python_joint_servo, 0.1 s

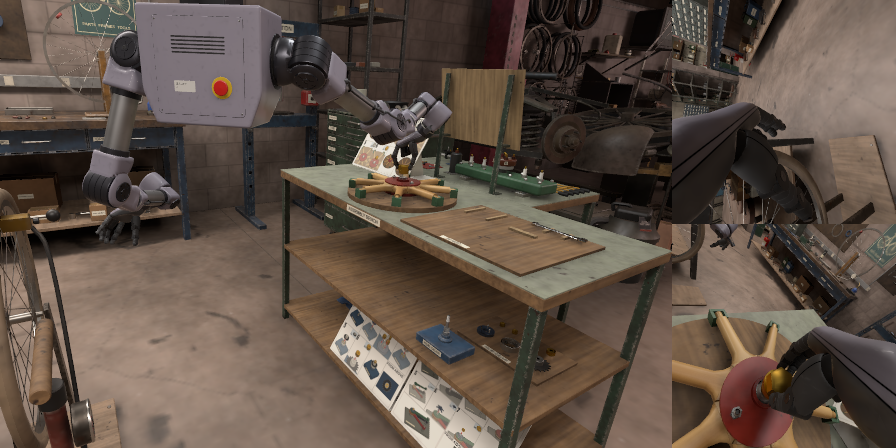R joints 49 35 53 61 -103 -80, 569 -482 919, 0 0 -100, 35 94 1, 31, tips 15 24 124, 22 69 125, 5 70 126, -12 43 56, -28 40 51. L joints -20 12 95 -24 -95 69, 188 446 667, -52 1 -85, -22 -97 12, 96, tips 15 12 123, 26 -105 124, 5 -106 125, -16 -106 122, -40 -102 103. Torso joints 433. Base. Camera -1030 -449 1232, 93 13 -33, 15 -99 4
right.servo_j([0.854, 0.603, 0.929, 1.070, -1.800, -1.402])
right.gripper.move(0.031)
right.move_thumb(0.015, 0.024, 0.124)
right.move_index(0.022, 0.069, 0.125)
right.move_middle(0.005, 0.070, 0.126)
right.move_ring(-0.012, 0.043, 0.056)
right.move_little(-0.028, 0.040, 0.051)
left.servo_j([-0.346, 0.210, 1.653, -0.424, -1.659, 1.209])
left.gripper.move(0.096)
left.move_thumb(0.015, 0.012, 0.123)
left.move_index(0.026, -0.105, 0.124)
left.move_middle(0.005, -0.106, 0.125)
left.move_ring(-0.016, -0.106, 0.122)
left.move_little(-0.040, -0.102, 0.103)
torso.move(0.433)
base.move(0.000, 0.000, 0.000)

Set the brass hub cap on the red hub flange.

right.servo_j([0.852, 0.597, 0.906, 1.061, -1.785, -1.421])
right.gripper.move(0.016)
right.move_thumb(0.019, 0.058, 0.112)
right.move_index(0.021, 0.051, 0.120)
right.move_middle(0.005, 0.051, 0.118)
